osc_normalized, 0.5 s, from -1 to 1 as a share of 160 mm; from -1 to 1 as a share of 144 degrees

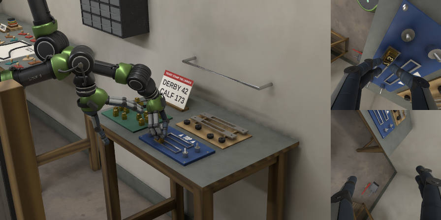R 362 -231 229, 67 -2 -74, 74 -2 67, 126, tips 0 -75 146, 12 74 147, -12 74 147. L 510 50 41, 13 -36 -92, 58 78 -22, 16, tips 0 17 145, 12 -17 147, -12 -15 146. Base. Camera 348 -1615 888, 10 91 -41, 99 -13 -4

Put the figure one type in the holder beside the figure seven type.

[0.000, 0.000, 0.000, 0.000, 0.000, 0.000, -1.00, 0.000, 0.000, 0.000, 0.000, 0.000, 0.000, 0.000, 0.000, 0.000, -0.225, 0.430, 0.174, 0.004, -0.001, -0.031, 0.71, 0.000, 0.004, 0.004, 0.000, 0.000, 0.000, 0.000, 0.000, 0.000, 0.000, 0.000, 0.000]
